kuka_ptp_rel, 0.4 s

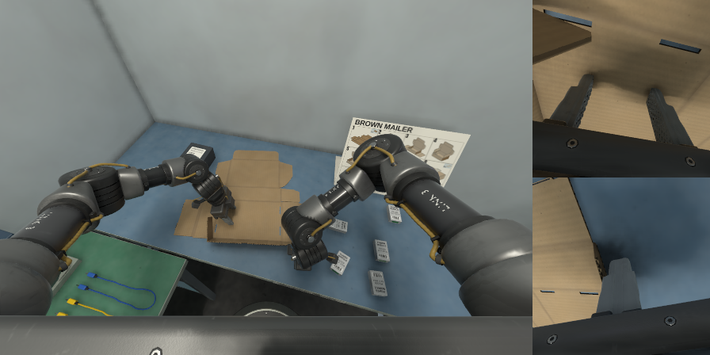R joints 73 4 -129 115 -69 -48 117, 358 -111 38, 31 -2 -95, -95 4 -31, 0. L joints 61 25 -91 77 -59 -12 43, 507 141 17, -1 -26 -97, 100 -4 0, 60. Torso joints 862. Base. Head 0 52. Camera 121 0 752, 62 0 -79, 0 -100 0

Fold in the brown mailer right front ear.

R: PTP_REL {A1 0.48, A2 4.42, A3 4.77, A4 -5.96, A5 4.22, A6 3.78, A7 -13.15}
R: GRIP(0.4)
L: PTP_REL {A1 0.01, A2 0.08, A3 0.02, A4 0.06, A5 0.00, A6 0.04, A7 -0.02}
L: GRIP(60.1)
